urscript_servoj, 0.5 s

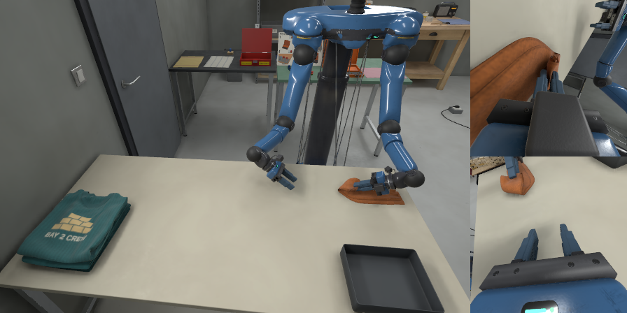R joints 29 20 78 59 -104 90, 553 -269 56, 26 81 -53, 95 -30 0, 45. L joints 0 27 62 56 -105 -20, 536 35 35, -27 -80 -53, -33 -44 83, 11. Torso joints 597. Base. Camera 1444 -433 907, -78 -9 -62, -9 100 -3
servoj([0.5115, 0.3408, 1.3586, 1.0245, -1.8090, 1.5707]) # right
rq_move(132) # right
servoj([-0.0036, 0.4768, 1.0802, 0.9827, -1.8353, -0.3577]) # left
rq_move(226) # left
set_torso([0.597])
set_base([0.000, 0.000, 0.0000])

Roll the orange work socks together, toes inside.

servoj([-0.0057, 0.4702, 1.1119, 0.9890, -1.8476, -0.3345]) # left
rq_move(172) # left
